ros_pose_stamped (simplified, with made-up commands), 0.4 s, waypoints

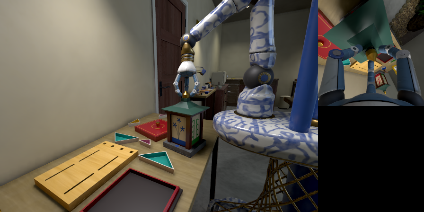R 341 142 264, -7 27 -96, -29 91 28, 44, tips 0 -32 147, 25 15 146, -26 15 146. Base. Camera 126 775 364, 48 -84 -23, -87 -49 -3
pose: {position: {x: 0.3409, y: 0.1422, z: 0.2643}, orientation: {x: 0.151, y: -0.978, z: -0.141, w: 0.013}}
gripper: {position: 0.0440}
thumb: {thumb_x: 0.0000, thumb_y: -0.0315, thumb_z: 0.1466}
index: {index_x: 0.0248, index_y: 0.0150, index_z: 0.1465}
middle: {middle_x: -0.0255, middle_y: 0.0148, middle_z: 0.1465}
base: {forward: 0.0000, left: 0.0000, turn_left: 0.000}

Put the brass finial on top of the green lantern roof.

pose: {position: {x: 0.3398, y: 0.1463, z: 0.2832}, orientation: {x: 0.156, y: -0.986, z: -0.063, w: 0.008}}
gripper: {position: 0.0424}
thumb: {thumb_x: 0.0000, thumb_y: -0.0298, thumb_z: 0.1471}
index: {index_x: 0.0250, index_y: 0.0149, index_z: 0.1466}
middle: {middle_x: -0.0251, middle_y: 0.0143, middle_z: 0.1465}
base: {forward: 0.0001, left: 0.0000, turn_left: 0.000}
